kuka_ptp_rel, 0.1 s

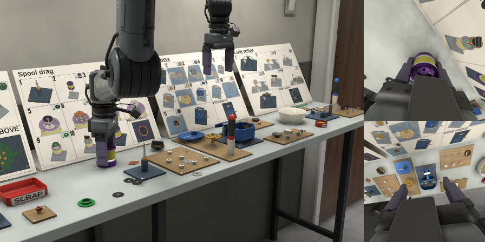R joints 84 62 -110 115 -67 -13 141, 379 -320 1033, 0 0 -100, 0 -100 0, 94. L joints -3 3 -19 84 -11 -80 69, 381 129 823, 0 0 -100, 64 -77 0, 57. Torso joints 619. Camera -637 734 1254, 72 -64 -27, -66 -75 0

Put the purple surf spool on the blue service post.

L: PTP_REL {A1 -0.54, A2 -0.06, A3 0.31, A4 1.96, A5 -0.37, A6 -1.49, A7 -0.39}
L: GRIP(47.5)
